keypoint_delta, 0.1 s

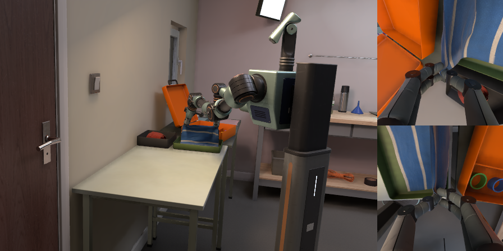R 196 402 2133, -1 100 2, 18 -2 98, 0, tips 0 -8 143, 12 2 146, -12 4 144. L 8 404 2168, -19 76 62, -24 58 -78, 0, tips 0 8 145, 12 -1 146, -12 -1 145. Base. Camera 538, 1 19 98, 100 -5 0

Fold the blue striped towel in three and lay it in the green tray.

R492522481507499486507502486t500526482i500478486m500480489 L491513483504516475506515484t500469480i500525485m500520488 B500500500
